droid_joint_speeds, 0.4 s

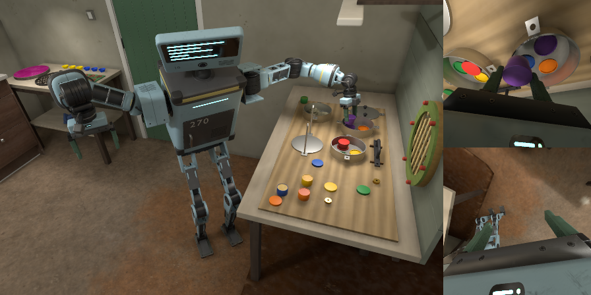R joints 23 122 17 95 124 -102 13, 379 -485 428, 0 0 -100, 0 -100 0, 110. L joints 121 113 -103 79 -85 71 -26, 241 773 118, 26 3 -97, -16 99 -1, 55. Torso joints 437. Base. Camera 1280 -378 973, -76 28 -58, 39 92 -7

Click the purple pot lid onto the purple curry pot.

[0.00, 0.00, 0.00, 0.00, 0.00, 0.00, 0.00, 0.00, 0.04, 0.03, 0.00, -0.36, -0.01, 0.02, 0.08, 0.59, 0.001, 0.000, 0.000, 0.000]
